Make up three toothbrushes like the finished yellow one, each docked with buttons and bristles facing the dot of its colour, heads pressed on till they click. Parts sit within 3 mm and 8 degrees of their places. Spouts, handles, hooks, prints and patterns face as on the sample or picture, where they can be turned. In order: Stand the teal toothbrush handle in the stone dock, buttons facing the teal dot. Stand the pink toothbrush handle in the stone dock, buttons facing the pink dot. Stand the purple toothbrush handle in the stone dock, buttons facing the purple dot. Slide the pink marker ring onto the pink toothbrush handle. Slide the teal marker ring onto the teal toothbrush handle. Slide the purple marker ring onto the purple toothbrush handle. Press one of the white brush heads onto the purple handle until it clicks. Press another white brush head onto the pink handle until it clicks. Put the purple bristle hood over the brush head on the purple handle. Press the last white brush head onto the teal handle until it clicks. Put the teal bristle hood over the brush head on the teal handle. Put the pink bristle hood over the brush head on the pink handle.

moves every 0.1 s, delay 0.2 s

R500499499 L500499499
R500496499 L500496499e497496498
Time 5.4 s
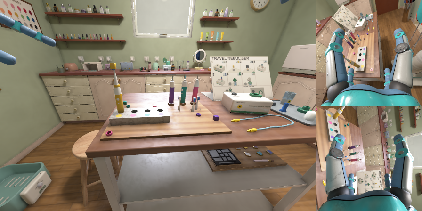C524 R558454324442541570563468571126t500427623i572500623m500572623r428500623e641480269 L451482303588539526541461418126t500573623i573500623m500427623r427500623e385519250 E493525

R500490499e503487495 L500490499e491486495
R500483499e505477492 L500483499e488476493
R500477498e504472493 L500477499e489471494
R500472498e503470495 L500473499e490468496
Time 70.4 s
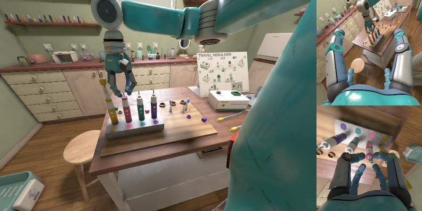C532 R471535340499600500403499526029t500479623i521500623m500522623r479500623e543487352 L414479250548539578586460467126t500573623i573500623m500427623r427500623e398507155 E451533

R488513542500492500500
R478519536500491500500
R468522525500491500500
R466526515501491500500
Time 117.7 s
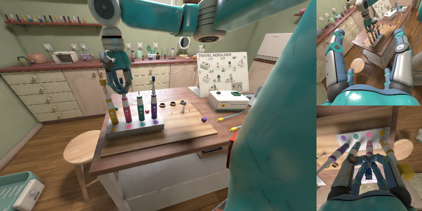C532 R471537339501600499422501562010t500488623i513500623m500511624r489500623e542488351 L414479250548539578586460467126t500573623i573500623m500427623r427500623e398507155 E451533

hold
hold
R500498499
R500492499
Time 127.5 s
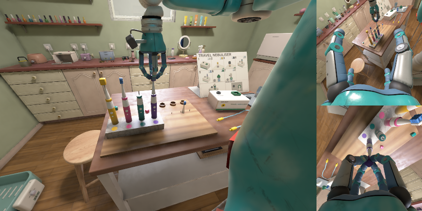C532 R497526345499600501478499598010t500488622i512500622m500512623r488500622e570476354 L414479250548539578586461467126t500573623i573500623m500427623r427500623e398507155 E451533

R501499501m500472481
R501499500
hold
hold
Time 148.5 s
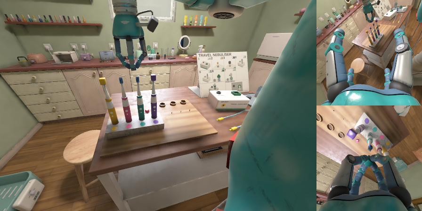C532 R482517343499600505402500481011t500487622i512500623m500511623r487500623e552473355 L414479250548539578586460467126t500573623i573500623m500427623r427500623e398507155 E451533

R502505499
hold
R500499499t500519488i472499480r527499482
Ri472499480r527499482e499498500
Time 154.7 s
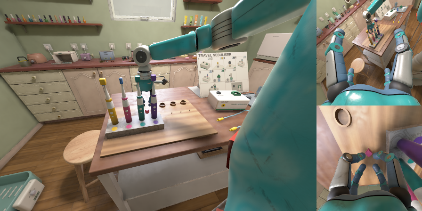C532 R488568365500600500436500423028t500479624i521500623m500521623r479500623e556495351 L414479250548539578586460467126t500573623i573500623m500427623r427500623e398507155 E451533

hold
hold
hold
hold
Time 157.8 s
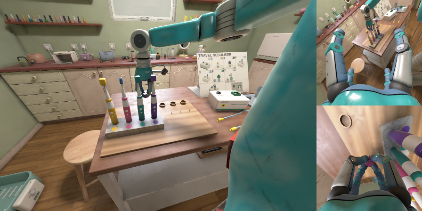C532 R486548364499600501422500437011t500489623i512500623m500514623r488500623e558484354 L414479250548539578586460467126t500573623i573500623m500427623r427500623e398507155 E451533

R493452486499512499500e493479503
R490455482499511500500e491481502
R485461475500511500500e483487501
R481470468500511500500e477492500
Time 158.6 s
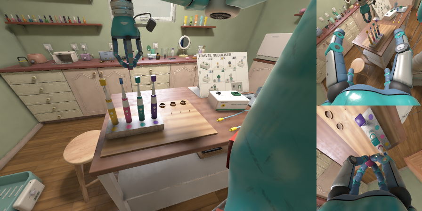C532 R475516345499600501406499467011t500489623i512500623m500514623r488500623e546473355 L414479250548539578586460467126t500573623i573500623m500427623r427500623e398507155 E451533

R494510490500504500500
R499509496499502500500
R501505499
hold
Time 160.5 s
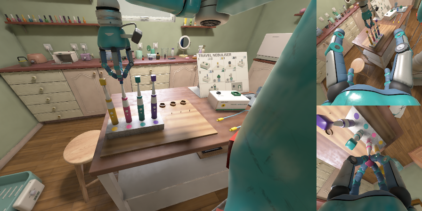C532 R471524338499600501402499478011t500489623i512500623m500514623r488500623e542478354 L414479250548539578586460467126t500573623i573500623m500427623r427500623e398507155 E451533

R501505500m501479488
R500505499m501479488
R500505499i478500486m502479487r519501488
R501508500t500517490i476500484m501476485r522501486
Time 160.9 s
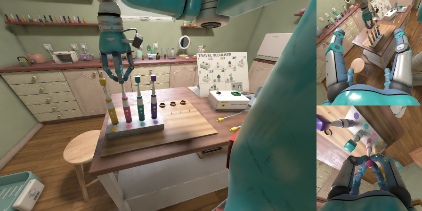C532 R471526338499600501402499478011t500489623i512500623m500514623r488500623e543479353 L414479250548539578586460467126t500573623i573500623m500427623r427500623e398507155 E451533

R501509500t500519488i473500481m501473482r525500483
R500499501500500500500t500520487i472500480m501472481r526500482
R501499500m501472481
Rm501472481
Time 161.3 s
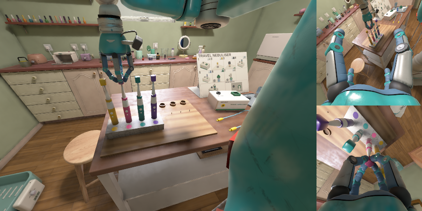C532 R471527338498600501402498478010t500489623i512500623m500514623r488500622e542479354 L414479250548539578586461467126t500573623i573500623m500427623r427500623e398507155 E451533

Rm501473481
R501500500m501473481
Rm501473481
Rm501473481
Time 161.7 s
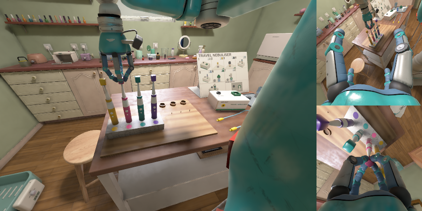C532 R471526338498600501402498478010t500489623i512500623m500514623r488500622e543479354 L414479250548539578586460467126t500573623i573500623m500427623r427500623e398507155 E451533

R501499500m501473481
Rm502473481
Rm502473481
R500499499m502473481
Rm502473481
R501499500m502473481
Rm502473481
Ri473501481m502473481
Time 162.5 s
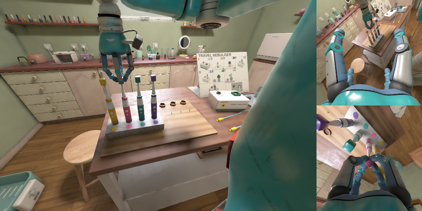C532 R471526338498600501402499478010t500489623i512500623m500514623r488500622e543479353 L414479250548539578586460467126t500573623i573500623m500427623r427500623e398507155 E451533

Rm502473481r526501482
Rt500514492i480500488m501480488r519500489
Rt500504498i494500497m500494497r506500497
Rt500499500i501500500m500501500r499500500
Rt500498500i502500500m500502500r498500500
Rt500497500i503500500m500503500r497500500
Rt500495500i504500500m500504500r496500500
Rt500493500i506500500m500506500r494500500
Ri504500500m500503500r496500500
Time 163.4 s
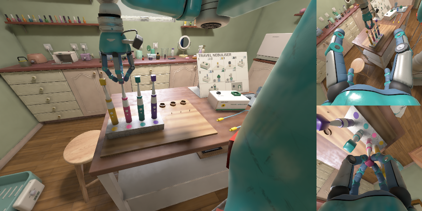C532 R471526339498600501402499478017t500486623i515500623m500517623r485500623e543479353 L414479250548539578586460467126t500573623i573500623m500427623r427500623e398507155 E451533

Rt500497500m500501500
hold
R500497499
R500492499
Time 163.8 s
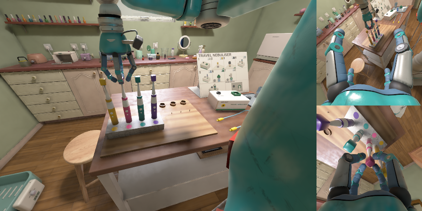C532 R471526339498600501402499478026t500480623i519500623m500520623r480500623e543479353 L414479250548539578586460467126t500573623i573500623m500427623r427500623e398507155 E451533

R502485499500500499500
R505477498
R512473496t500495500i505500500m500505500r495500500
R526478491t500488500i512500500m500512500r488500500
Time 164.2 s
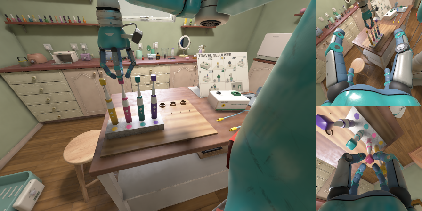C532 R472522338499600501402499478026t500480624i520500623m500520623r480500623e542478354 L414479250548539578586460467126t500573623i573500623m500427623r427500623e398507155 E451533

R538486487
R540493487
R535497488
R529499489499500500500
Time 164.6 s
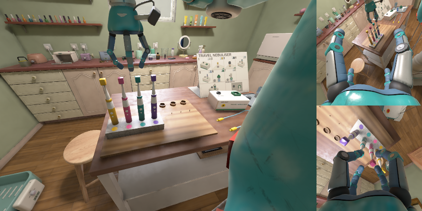C532 R486514334499600502402499478048t500469624i530500623m500530623r470500623e554472355 L414479250548539578586461467126t500573623i573500623m500427623r427500623e398507155 E451533

R523499492
R516499494
R510499496
hold
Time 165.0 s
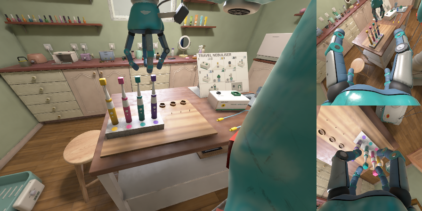C532 R496514330498600501402499478050t500468624i531500623m500532623r468500623e564470355 L414479250548539578586460467126t500573623i573500623m500427623r427500623e398507155 E451533

R502499500
R501499500
hold
hold
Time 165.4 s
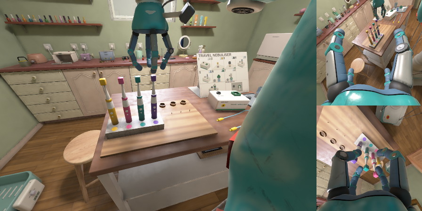C532 R497514330499600501402499478050t500468624i531500623m500532623r468500623e565470355 L414479250548539578586460467126t500573623i573500623m500427623r427500623e398507155 E451533

hold
hold
hold
hold
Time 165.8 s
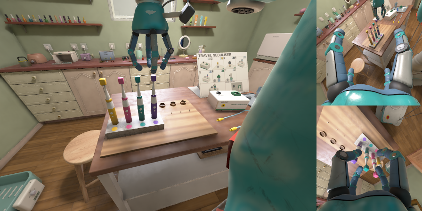C532 R497514330499600501402499478050t500468624i531500623m500532623r468500623e565470355 L414479250548539578586460467126t500573623i573500623m500427623r427500623e398507155 E451533

hold
hold
hold
hold
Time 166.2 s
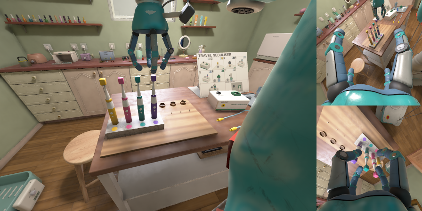C532 R497514330499600501402499478050t500468624i531500623m500532623r468500623e565470355 L414479250548539578586460467126t500573623i573500623m500427623r427500623e398507155 E451533

done
